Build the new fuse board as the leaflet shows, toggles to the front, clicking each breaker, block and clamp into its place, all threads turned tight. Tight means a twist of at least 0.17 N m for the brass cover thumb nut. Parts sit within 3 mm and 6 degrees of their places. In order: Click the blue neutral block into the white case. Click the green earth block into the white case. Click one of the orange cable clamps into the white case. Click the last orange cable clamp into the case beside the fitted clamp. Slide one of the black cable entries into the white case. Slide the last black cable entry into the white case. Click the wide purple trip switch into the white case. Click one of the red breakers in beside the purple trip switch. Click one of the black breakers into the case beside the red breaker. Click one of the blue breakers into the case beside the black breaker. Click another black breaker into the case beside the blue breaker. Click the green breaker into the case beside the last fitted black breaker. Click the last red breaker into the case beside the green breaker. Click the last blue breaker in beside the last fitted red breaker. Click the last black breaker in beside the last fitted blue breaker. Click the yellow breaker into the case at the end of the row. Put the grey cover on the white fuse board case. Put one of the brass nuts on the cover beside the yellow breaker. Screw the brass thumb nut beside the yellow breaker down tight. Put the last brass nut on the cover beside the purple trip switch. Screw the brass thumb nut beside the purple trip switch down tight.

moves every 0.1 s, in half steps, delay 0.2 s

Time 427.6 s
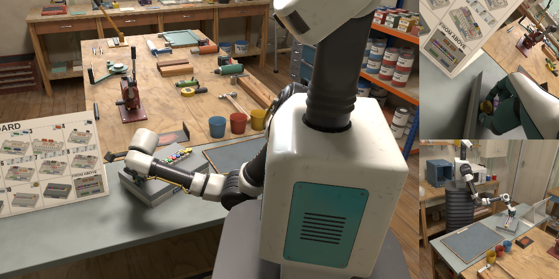C532 R432682488500600500449500586014t515526623i516566625m506545563r490542556l478541551e516654435

R503494498501414502500m500500502l500500503
R502494496500452503500m500500502
Rm500500502r500500502l500500502
Rt498500500m500500502r500500502
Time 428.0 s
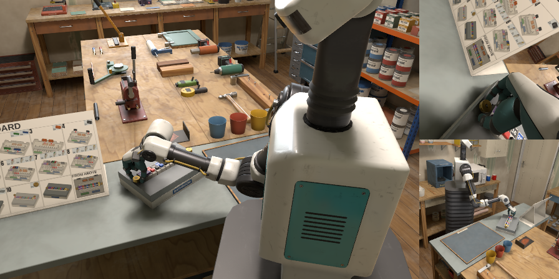C532 R432682488500600501409500542017t517524624i515568625m506544569r490540562l478540556e527651448

Rm500500502
Rt499505500i500497501m500500504r500500502l501499502
R499498498
Rt499505500i500495500
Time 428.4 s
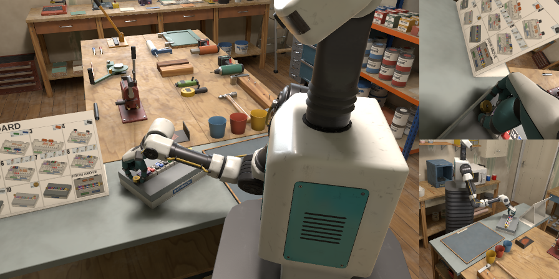C532 R432682488500600500408500539016t516525624i515568625m507543572r490540564l478540558e528650450

Rt499505500i500494500
Rt501514496i502484495m500500499r500500499l500500499
Rt503529488i505471487m500500497r500500497l500500497
R500496497500504500500t504536483i507465482
R500496497500516500500t504533485i506468484m500500497r500500497l501501497
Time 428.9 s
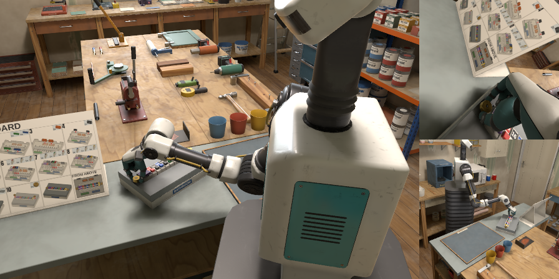C532 R432682488500600500408500539010t515529625i515564626m507543574r490540566l479539559e528650449

R499496496500532500500t505535484i506466483m500500497r500500497
R500496497500540500500t505534484i506467483m500500497l501501498
R500494497500542500500t505533486i506469485m500500497r500500497l500500498
R500496497500542500500t505530487i506471486m500500497l500500498
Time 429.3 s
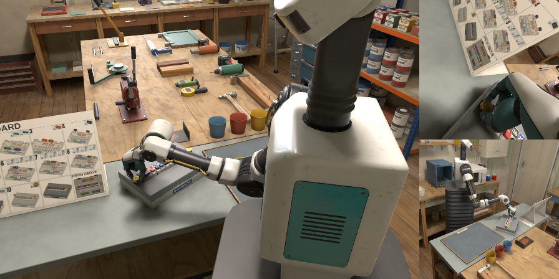C532 R432682488500600500412500548008t514530624i515562625m507544570r490540562l479540555e526651447

R500496497502542499500t505528488i505472487m500500497r500501497l500500498
R500494497502544499500t505527490i505474489m500500497l500501498
R500494497500544500500t505526490i505475490m500500497
R500496497500544500500m500501498r500501499l500501499
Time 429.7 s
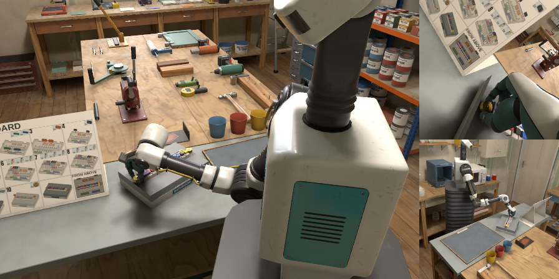C532 R432682488500600500430500571008t514530624i515563625m507544566r490540559l479540553e522653440

R500496497500540500500i505476490m500501498
R500494497502526499500r499501499
Ri501474489r499501499
Rt510531487i495470485
